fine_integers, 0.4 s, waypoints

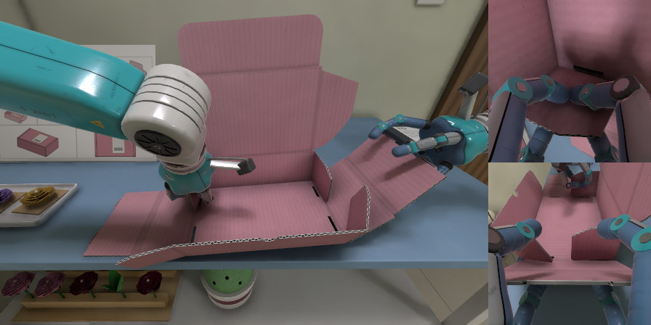R 452 -230 119, -5 96 -27, 72 -16 -68, 67, tips 0 -40 123, 39 0 123, 0 41 123, -40 0 123. L 474 95 42, 53 11 -84, -58 -68 -45, 4, tips 0 9 116, 10 0 117, 0 -8 117, -7 0 116. Base. Head 0 32. Camera 166 0 288, 85 0 -53, 0 -100 0
45168,-23046,11933,-17184,-7636,-5128,6673,0,-3960,12332,3939,0,12336,0,4053,12300,-4014,0,12347,47445,9492,4190,-25320,10538,-6668,404,0,924,11631,982,0,11689,0,-820,11657,-723,0,11606,0,0,0,-8,5571

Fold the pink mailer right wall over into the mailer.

45172,-18046,14433,-14991,-6614,-5649,6641,0,-3981,12335,3949,0,12330,0,3890,12301,-3955,0,12344,47425,9495,3958,-25068,10594,-6322,22,0,47,11053,-800,0,10443,0,833,10444,875,0,10498,0,-2,5,-3,5571
